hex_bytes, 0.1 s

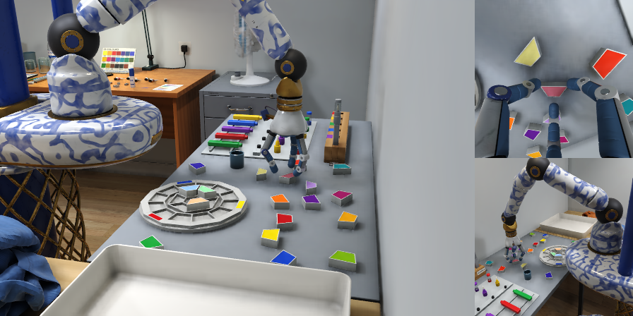R 119 435 1102, -1 100 0, 99 1 12, 47, tips 0 -31 147, 27 16 146, -27 16 147. Base. Camera 1253, 0 35 94, 100 1 0

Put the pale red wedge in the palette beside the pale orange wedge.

80180083E800800800AD28008188007F37FA800800800800800800800
